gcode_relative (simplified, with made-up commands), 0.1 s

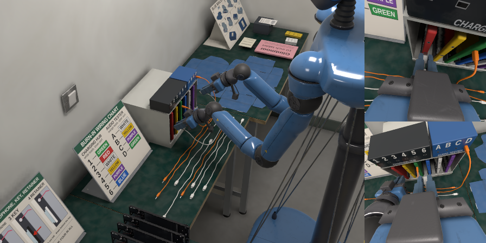R 564 -112 252, 77 0 -64, 0 -100 -1, 12. L 637 24 117, 77 0 -64, 0 -100 0, 12. Base. Camera -48 1467 1395, 33 -71 -62, -91 -41 -1

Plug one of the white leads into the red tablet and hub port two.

T1 G91 G1 X0.0 Y0.0 Z0.0 A0.0 B0.0 C0.0 S0.0
T2 G91 G1 X2.7 Y-0.3 Z0.2 A0.0 B-0.5 C0.0 S0.0
